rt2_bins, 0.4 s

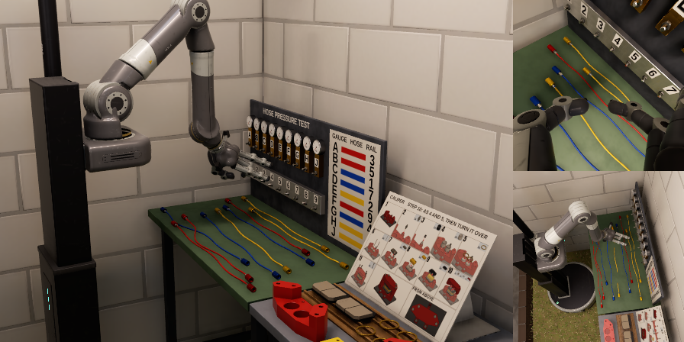R 574 161 183, 60 28 -75, 60 -78 19, 28, tips 0 -27 158, 30 125 157, 0 25 160, -30 125 157. Base. Camera -509 -1946 830, 47 85 -26, 88 -48 -1

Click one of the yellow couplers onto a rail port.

0 125 139 123 151 131 110 209 128 128 128 128 128 128 128 128 128 128 128 128 128 128 128
